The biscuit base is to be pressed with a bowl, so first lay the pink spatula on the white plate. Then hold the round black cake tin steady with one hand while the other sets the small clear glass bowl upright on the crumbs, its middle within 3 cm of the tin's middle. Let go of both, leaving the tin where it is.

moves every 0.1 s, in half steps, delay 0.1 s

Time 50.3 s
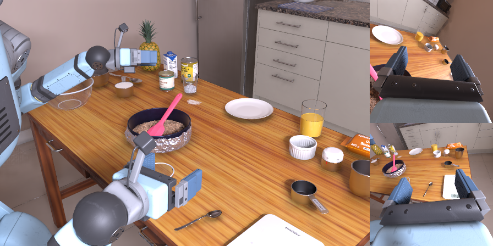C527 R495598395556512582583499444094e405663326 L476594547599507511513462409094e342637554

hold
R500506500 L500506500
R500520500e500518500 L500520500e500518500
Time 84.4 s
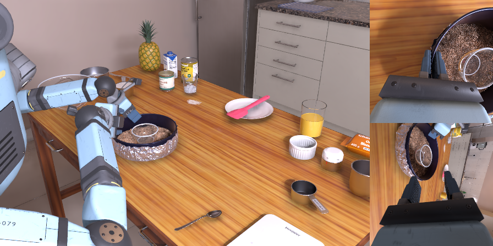C527 R446629507518547587512412545052e463624371 L451661574552582525543500410008e328638557

L506502508
L513502513
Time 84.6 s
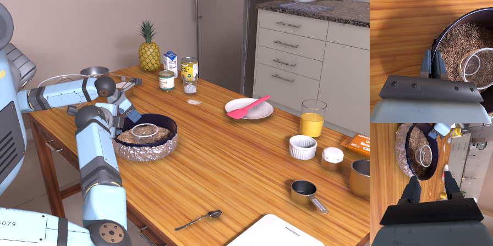C527 R446629507518547587512412545052e463624371 L451661574552582525543500410007e328638557

L522502521
L526502529
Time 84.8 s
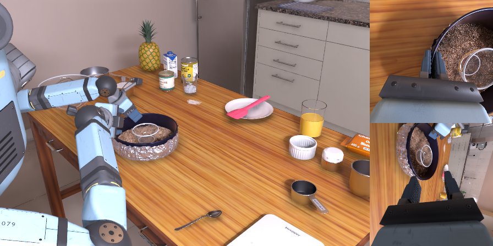C527 R446629507518547587512412545052e463624371 L452661575552582524542500409007e329638559

L533502534
L535502537e536504521
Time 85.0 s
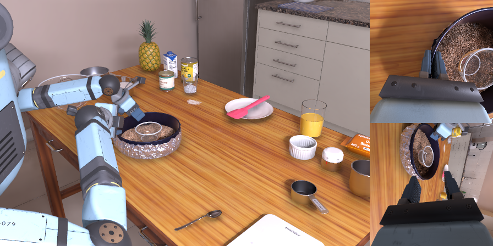C527 R446629507518547587512412545052e463624371 L455661578552582524542500409007e332637561

L533502534e533504518
L528502529498500500500e527500517
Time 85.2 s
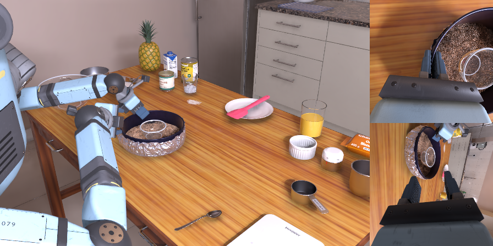C527 R446629507518547587512412545052e463624371 L459661582552582525543501409007e336637564

L523502524
L516502518
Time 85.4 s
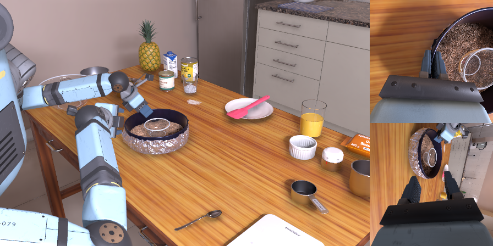C527 R446629507518547587512412545052e463624371 L462661585551582524542501409007e339637566

L510502511
hold
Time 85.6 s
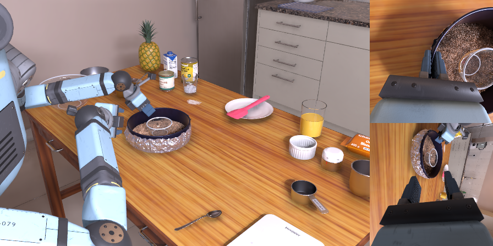C527 R446629507518547587512412545052e463624371 L464661587552582524542501409007e341636567

hold
hold
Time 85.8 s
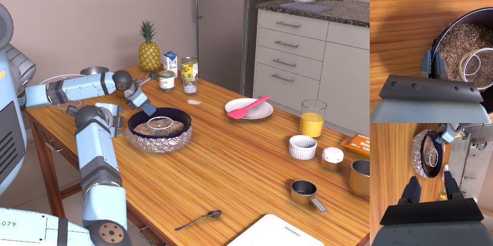C527 R446629507518547587512412545052e463624371 L464661588552582524542501409007e341636567

L502502500498498500529
hold
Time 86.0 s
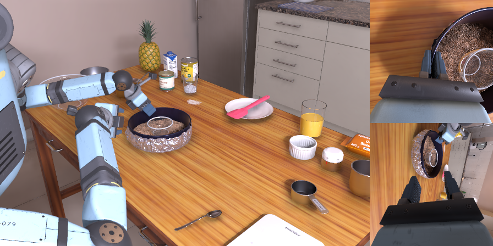C527 R446629507518547587512412545052e463624371 L464661588552582524542501409007e341636567

hold
hold
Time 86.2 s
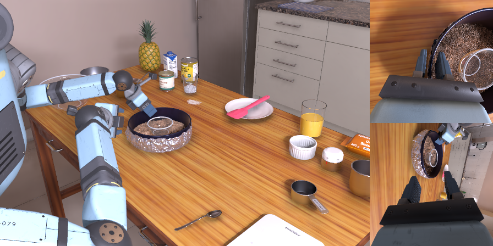C527 R446629507518547587512412545052e463624371 L464662588551582524543500410033e341637567

hold
hold
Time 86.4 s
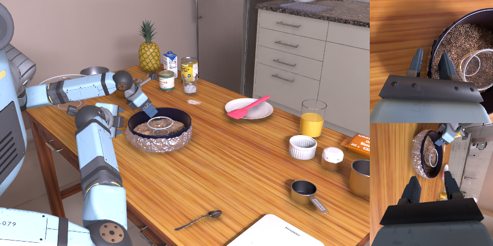C527 R446629507518547587512412545052e463624371 L464662588551582524543500410036e341637567

L498496500
L498488500
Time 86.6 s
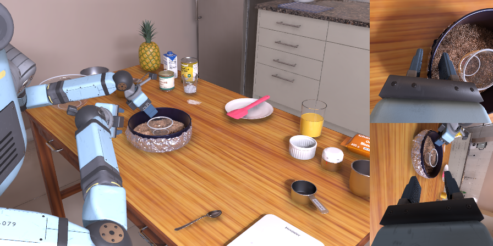C527 R446629507518547587512412545052e463624371 L464662588551582524543500410036e341637567

L499470498
L497450497
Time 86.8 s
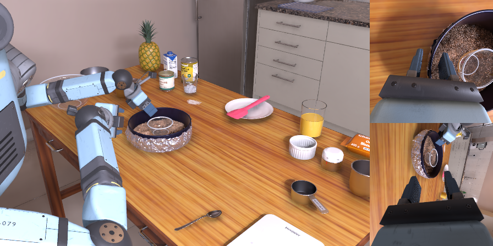C527 R446629507518547587512412545052e463624371 L464660588552582524543500410036e341636567

L491430494
L485412484
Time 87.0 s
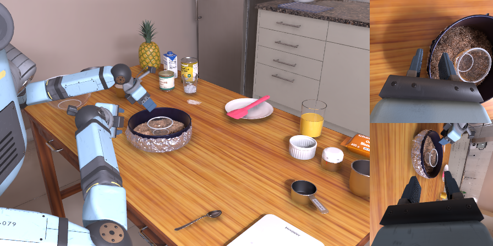C527 R446629507518547587512412545052e463624371 L463653587552582524543500410036e341635568

L479408475e497490505
L471418465
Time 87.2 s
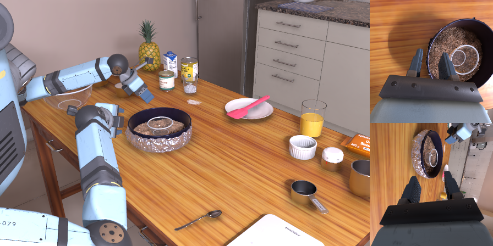C527 R446629507518547587512412545052e463624371 L461643585552582524543500410036e341632570

L470434460
L474456463
